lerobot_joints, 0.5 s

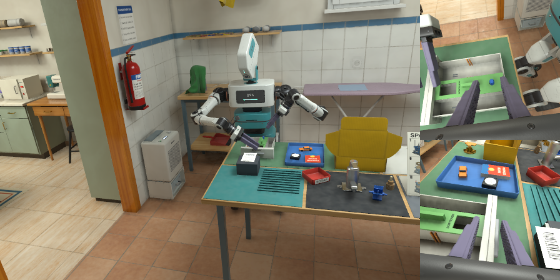R joints 72 25 -70 77 -71 55 -47, 558 68 80, 6 82 -57, 100 -8 -1, 42. L joints 55 49 -29 115 -73 97 -34, 384 137 153, -5 -62 -79, -100 9 0, 42. Torso joints 258. Base. Camera 2432 240 907, -90 -22 -38, -20 97 -9
{"right_j1.pos": 71.8, "right_j2.pos": 24.6, "right_j3.pos": -70.2, "right_j4.pos": 76.7, "right_j5.pos": -71.4, "right_j6.pos": 54.9, "right_j7.pos": -47.1, "right_grip.pos": 33, "left_j1.pos": 55.3, "left_j2.pos": 49.2, "left_j3.pos": -29.5, "left_j4.pos": 115.4, "left_j5.pos": -73.2, "left_j6.pos": 97.5, "left_j7.pos": -33.6, "left_grip.pos": 33, "t1.pos": 258.1, "forward.pos": 0.0, "left.pos": 0.0, "turn_left.pos": 0.0}

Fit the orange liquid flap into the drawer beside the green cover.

{"right_j1.pos": 77.3, "right_j2.pos": 46.1, "right_j3.pos": -75.2, "right_j4.pos": 108.0, "right_j5.pos": -95.8, "right_j6.pos": 43.1, "right_j7.pos": -0.8, "right_grip.pos": 33, "left_j1.pos": 69.6, "left_j2.pos": 63.4, "left_j3.pos": -43.3, "left_j4.pos": 111.1, "left_j5.pos": -72.6, "left_j6.pos": 105.3, "left_j7.pos": -47.0, "left_grip.pos": 33, "t1.pos": 258.5, "forward.pos": -0.2, "left.pos": 0.0, "turn_left.pos": 0.0}
